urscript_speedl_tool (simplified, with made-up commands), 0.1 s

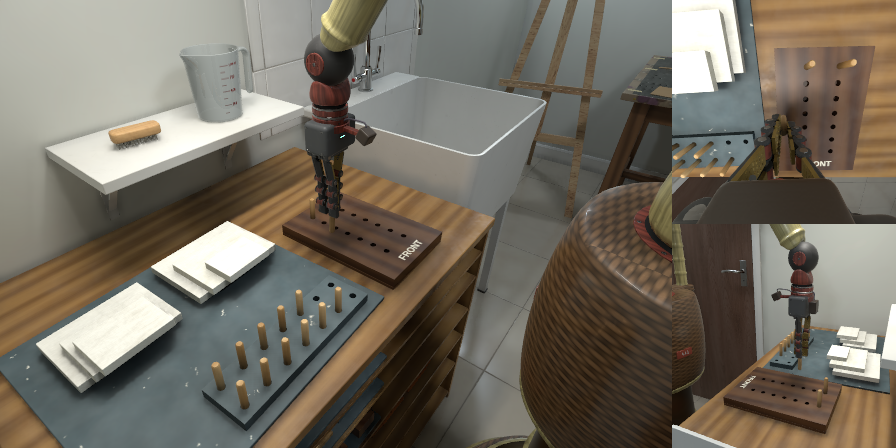R -11 443 717, 0 100 -1, 60 1 80, 9. Base. Camera 1310, 0 56 83, 100 1 0

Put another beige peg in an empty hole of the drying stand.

speedl(in_tool([0.115, 0.208, 0.002, 0.03, 0.05, 0.03]), a=5)
rq_move(255)
set_base([0.000, 0.000, 0.00])
